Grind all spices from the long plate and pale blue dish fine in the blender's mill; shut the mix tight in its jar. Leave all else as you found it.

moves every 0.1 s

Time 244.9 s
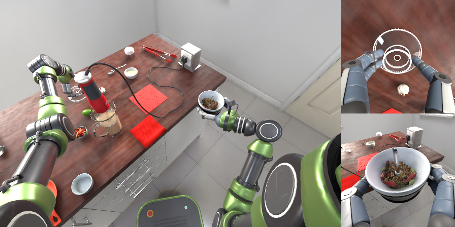C557 R543634349464535586592500539099t500442645i512558647m488558647e547655239 L367664399500600499509501600058t500539646i512463647m488463647e406611305 E491556

Lt500495500i500505500m500505500
Lt500495500i500505500m500505500
Lt500499500i500505500m500505500
Li500506500m500505500
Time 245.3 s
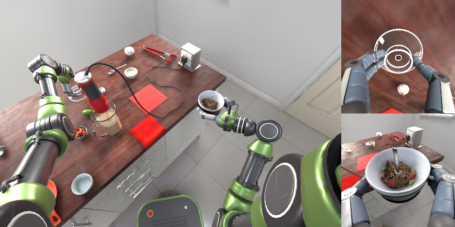C557 R543634350464535586592500539099t500442645i512558647m488558647e547655239 L367664399500600499509501600053t500537646i512466647m488467647e406611305 E491556

Lm500506500
Li500506500m500506500
Lt500499499i500506499
Lt500499499i500506499m500506499
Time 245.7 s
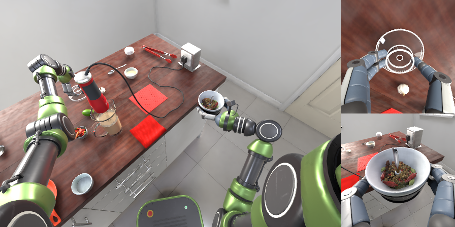C556 R543634350464535586592500539099t500442645i512558647m488558647e547655239 L367664399500600499509501600052t500539646i512470647m488470647e406611305 E491556

L500500499501500500500t500499499i500506499m500506499
Lt500499500i500506500
Lt500499500m500506500
Lt500499500i500505500
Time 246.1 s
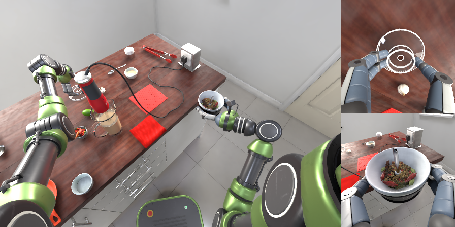C556 R543634350464535586592500539099t500442645i512558647m488558647e547655239 L367664399500600499509501600052t500541646i512472647m488473647e406611305 E491556

L501500499t500499500i500506500m500505500
Lt500499500m500506500
Lt500499500i500507500m500506500
Lt500500499i500507499m500506499
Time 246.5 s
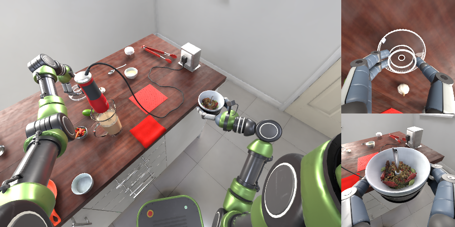C556 R543634350464535586592500539099t500442645i512558647m488558647e547655239 L367664399500600499509501600052t500543646i512474648m488475647e406611305 E491556

Li500507499m500507499
Lt500499500i500508499m500507499
Lt500499500
Lt500499500i500507499m500506499
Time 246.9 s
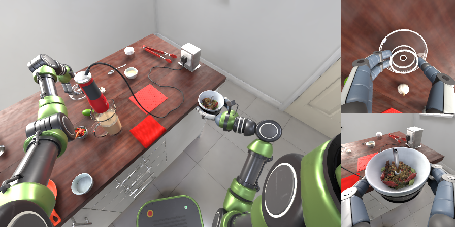C556 R543634350464535586592500539099t500442645i512558647m488558647e547655239 L367664399500600499509501600052t500547645i512478647m488479647e406611305 E491556

Lt500499500i500507499m500506499
Lt500499500i500507499m500506499
Lt500499500i500507499
Lt500499500i500507499m500506499
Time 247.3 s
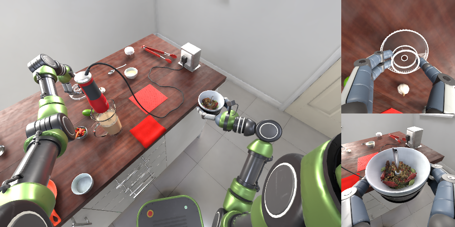C556 R543634350464535586592500539099t500442645i512558647m488558647e547655239 L367664399500600499509501600052t500550645i512481647m488482647e406611305 E491556

Lt500499500i500507499
Lm500501500
Lt500499500i500507499
hold
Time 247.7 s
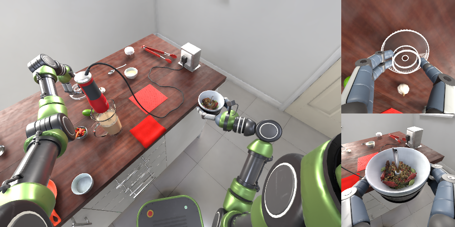C556 R543634350464535586592500539099t500442645i512558647m488558647e547655239 L367664399500600499509501600052t500551645i512482647m488483647e406611305 E491556

Li500507499
Li500507499
Li500508499
Lt500498501
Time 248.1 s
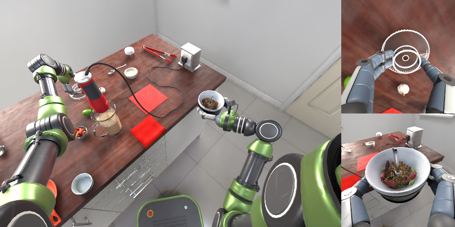C556 R543634350464535586592500539099t500442645i512558647m488558647e547655239 L367664399500600499509501600052t500553645i512483648m488483647e406611305 E491556

Li500508499
Lt500498501i500509499
Lt500499500
Lt500500499i500510498
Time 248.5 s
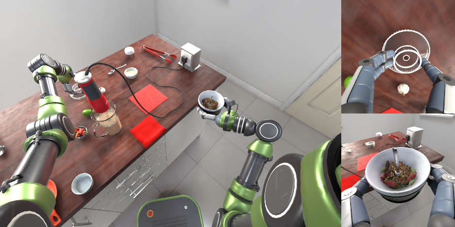C556 R543634350464535586592500539099t500442645i512558647m488558647e547655240 L367663399500600499509501600053t500554645i512485649m488483647e406611305 E491556

Lt500500499i500510498
Lt500499500i500510498
Lt500490501i500509496m500506498
Lt500478500i500516492m500513495
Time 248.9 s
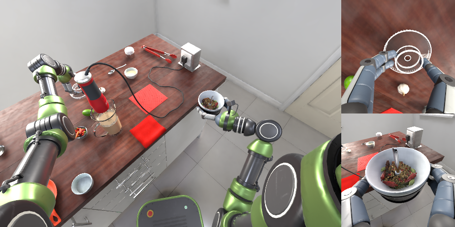C556 R543634350464535586592500539099t500442645i512558647m488558647e547655240 L367663399500600499509501600052t500556645i512488648m488486646e406611305 E491556

Lt500468498i500522489m500519492
Lt500469498i500523489
Lt500469498i500524489m500515494
hold
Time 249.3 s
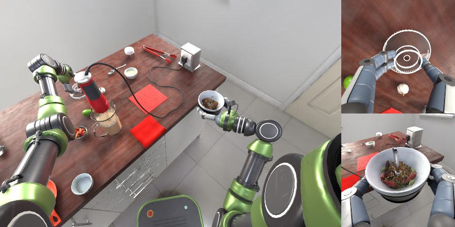C556 R543634350464535586592500539099t500442645i512558647m488558647e547655239 L367663399500600500509500600048t500553645i512488647m488489645e406611305 E491556

hold
hold
hold
hold
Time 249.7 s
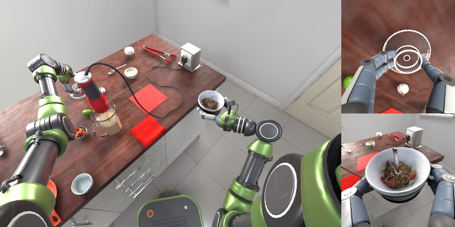C556 R543634350464535586592500539099t500442645i512558647m488558647e547655239 L367663399500600500509500600048t500553645i512488647m488489645e406611305 E491556

hold
hold
hold
hold
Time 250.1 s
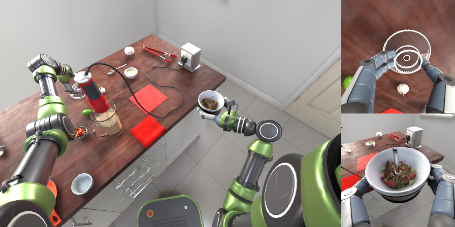C556 R543634350464535586592500539099t500442645i512558647m488558647e547655239 L367663399500600500509500600048t500553645i512488647m488489645e406611305 E491556

hold
hold
hold
hold
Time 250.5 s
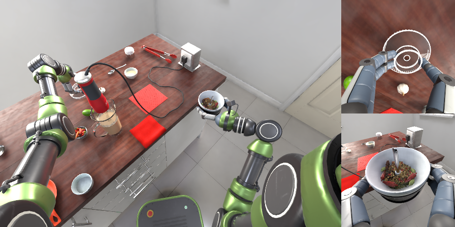C556 R543634350464535586592500539099t500442645i512558647m488558647e547655239 L367663399500600500509500600048t500553645i512488647m488489645e406611305 E491556

hold
hold
hold
Rt500531500m500479501
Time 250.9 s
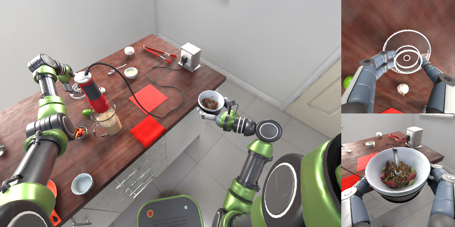C556 R543634350464535586592500539099t500442645i512558647m488558647e547655239 L367663399500600500509500600048t500553645i512488647m488489645e406611305 E491556

hold
L500499499500500500500
hold
hold
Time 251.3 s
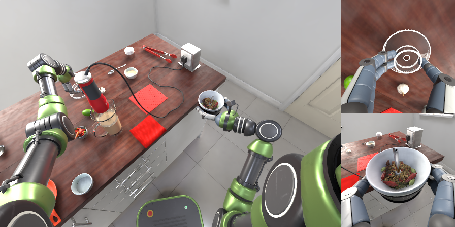C556 R543634350464535586592500539099t500442645i512559647m488558647e547655239 L367663399500600499509501600048t500553645i512488647m488489645e406611305 E491556

hold
L501499499500500500500
hold
hold
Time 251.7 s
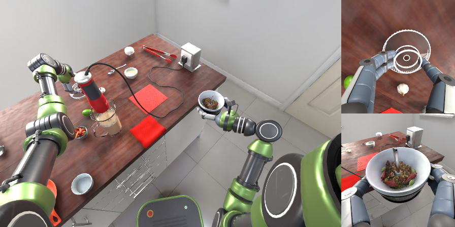C557 R543634350464535586592500539099t500443645i512559647m488558647e547655239 L367663399500600499509501600047t500553645i512488648m488489645e406610306 E491556

hold
hold
L501500498501500500500t500485500i500513495m500508497
L501501498t500501500i500501500m500501500
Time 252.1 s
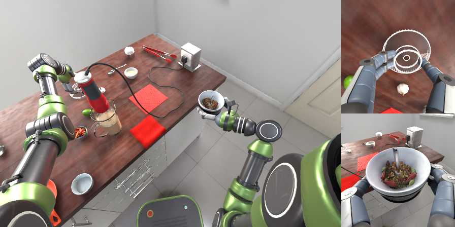C557 R543634350464535586592500539099t500443645i512559647m488558647e547655239 L367663399500600499509501600048t500553645i512488648m488488646e406610305 E491556

L501501499t500502500i500499500m500499500
L501500500501500500500t500502500i500497500m500497500
L501500502t500502500i500495500m500496500
L501499503t500506500i500487499m500486500
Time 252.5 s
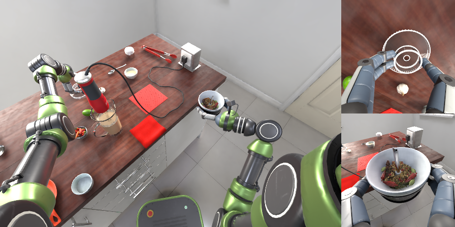C556 R543634350464535586592500539099t500443645i512559647m488558647e547655239 L367664400500600500509500600054t500557645i512485647m488485646e406611305 E491556

L501499504i500477499m500478501
L501498504t500502500i500471498m500476501
L501498504t500497500i500481499
L502498503t500494501i500491500
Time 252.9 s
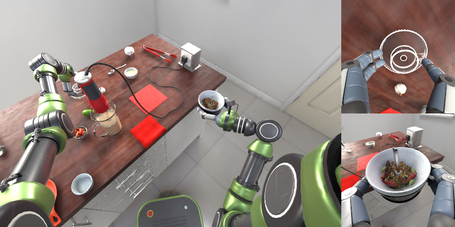C557 R543634349464535586592500539099t500443645i512559647m488558647e547655239 L367664401500600500509500600081t500560645i512460646m488463647e406609306 E491556

L502499502t500493501m500496500
Lt500493501
Lt500493500i500501500
Lt500493500
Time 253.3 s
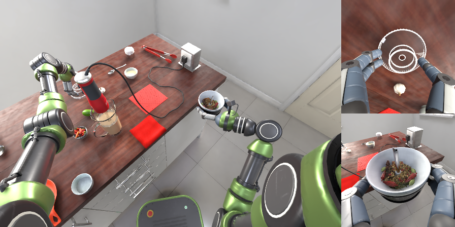C557 R543634349464535586592500539099t500443645i512559647m488558647e547655239 L368664402500600500509500600075t500551646i512458647m488460647e406608307 E491556

Lt500493500
Lt500493500
Lt500494500
hold
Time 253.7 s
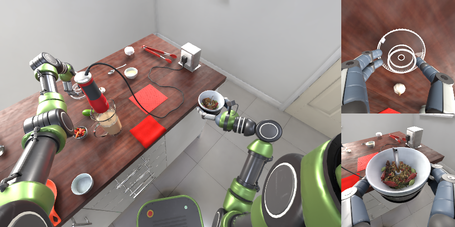C557 R543634349464535586592500539099t500443645i512559647m488558647e547655239 L368664402500600500509500600067t500543646i512459646m488460647e406608307 E491556

hold
L501497502t500495500i500505500m500505500
L501496505
L501496506t500495500i500505500m500505500
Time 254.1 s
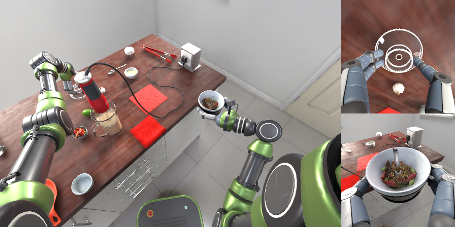C557 R543634349464535586592500539099t500442645i512559647m488558647e547655239 L368663403500600500509500600059t500539646i512462646m488463647e405606308 E491556

L502498504t500495500i500505500m500505500
L502498502t500495500i500505500m500505500
Lt500495500i500505500m500505500
Lt500494500i500505500m500505500
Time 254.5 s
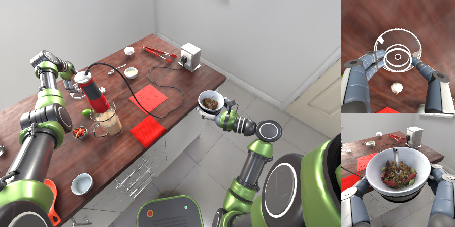C557 R543634349464535586592500539099t500443645i512559647m488558647e547655239 L368663404500600500509500600051t500535646i512466647m488467647e405604309 E491556

Lt500495499i500503500m500504499
Lt500485496i500511498m500511497
Lt500475492i500518496m500519495
Lt500474491i500521495m500521495
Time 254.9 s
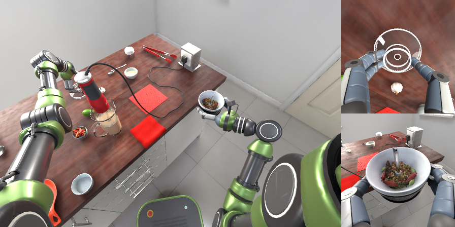C557 R543634349464535586592500539099t500443645i512559647m488558647e547655239 L368663404500600500509500600048t500532645i512467647m488468647e405604309 E491556

Lt500474491i500522494m500522494
Lt500475492i500523494
hold
hold
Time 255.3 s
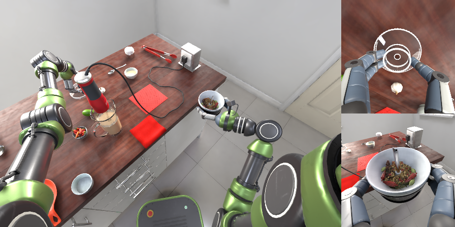C557 R543634349464535586592500539099t500443645i512559647m488558647e547655239 L368663404500600500509500600047t500531645i512467647m488468646e405604309 E491556

hold
hold
hold
hold
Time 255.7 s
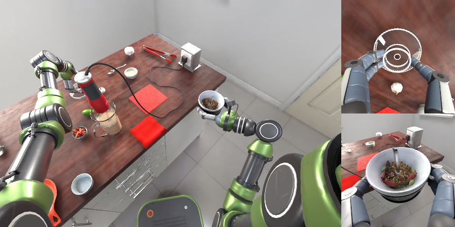C557 R543634349464535586592500539099t500443645i512559647m488558647e547655239 L368663404500600500509500600047t500531645i512467647m488468646e405604309 E491556

hold
hold
hold
hold
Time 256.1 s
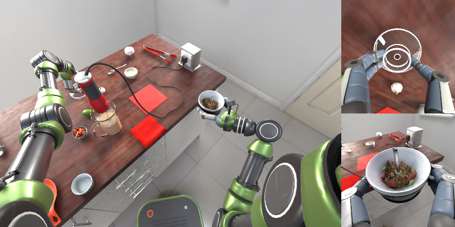C557 R543634349464535586592500539099t500443645i512559647m488558647e547655239 L368663404500600500509500600047t500531645i512467647m488468646e405604309 E491556

hold
hold
hold
hold
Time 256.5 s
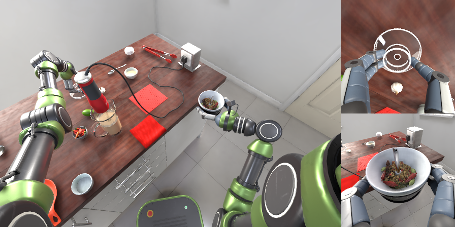C557 R543634349464535586592500539099t500443645i512559647m488558647e547655239 L368663404500600500509500600047t500531645i512467647m488468646e405604309 E491556

hold
hold
hold
hold
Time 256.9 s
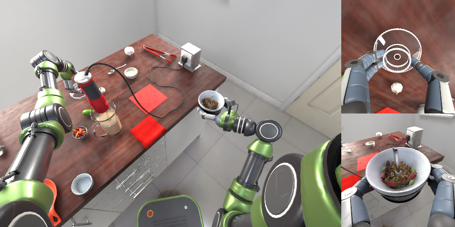C557 R543634349464535586592500539099t500443645i512559647m488558647e547655239 L368663404500600500509500600047t500531645i512467647m488468646e405604309 E491556

hold
hold
hold
hold
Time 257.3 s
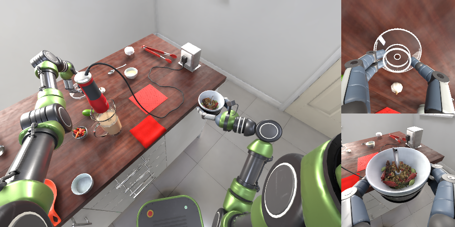C557 R543634349464535586592500539099t500443645i512559647m488558647e547655239 L368663404500600500509500600047t500531645i512467647m488468646e405604309 E491556

hold
hold
hold
hold
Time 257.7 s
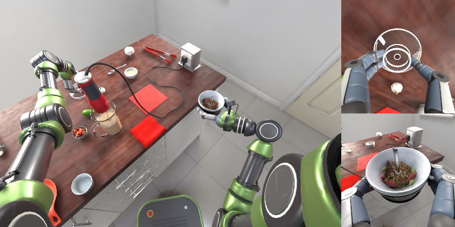C557 R543634349464535586592500539099t500443645i512559647m488558647e547655239 L368663404500600500509500600047t500531645i512467647m488468646e405604309 E491556

hold
hold
hold
hold
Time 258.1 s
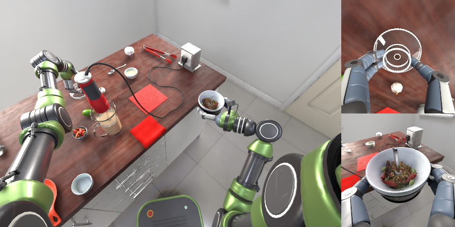C557 R543634349464535586592500539099t500443645i512559647m488558647e547655239 L368663404500600500509500600047t500531645i512467647m488468646e405604309 E491556

hold
hold
hold
hold
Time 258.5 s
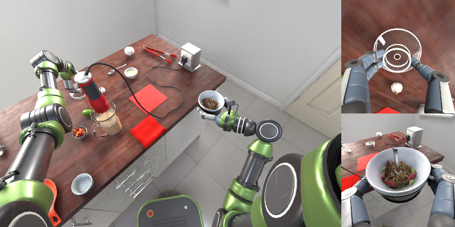C557 R543634349464535586592500539099t500443645i512559647m488558647e547655239 L368663404500600500509500600047t500531645i512467647m488468646e405604309 E491556

hold
hold
hold
hold
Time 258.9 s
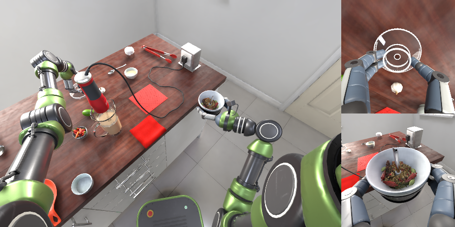C557 R543634349464535586592500539099t500443645i512559647m488558647e547655239 L368663404500600500509500600047t500531645i512467647m488468646e405604309 E491556

hold
hold
hold
hold
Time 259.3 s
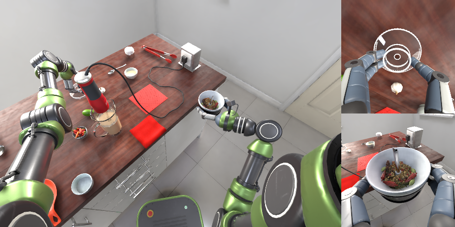C557 R543634349464535586592500539099t500443645i512559647m488558647e547655239 L368663404500600500509500600047t500531645i512467647m488468646e405604309 E491556

hold
hold
hold
hold
